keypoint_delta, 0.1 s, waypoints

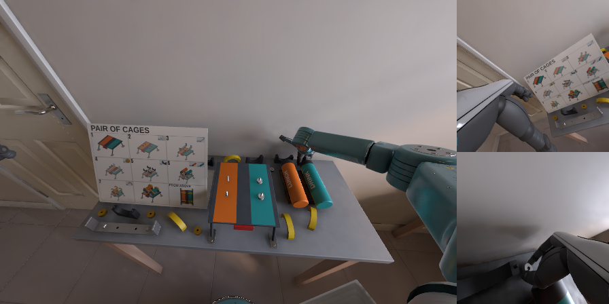R 353 534 505, 0 100 0, 84 0 55, 6, tips 15 31 124, 16 59 125, 7 44 71. L -370 177 132, 0 100 0, 26 0 -96, 96, tips 15 12 123, 21 -106 124, 4 -106 125. Base. Head -15 43. Camera 1329, 0 68 73, 100 0 0

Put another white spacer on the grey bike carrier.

R501500500503499504493499497t502512497i501490497m500500496 L501500500498500500498500500 B500500500 E502500
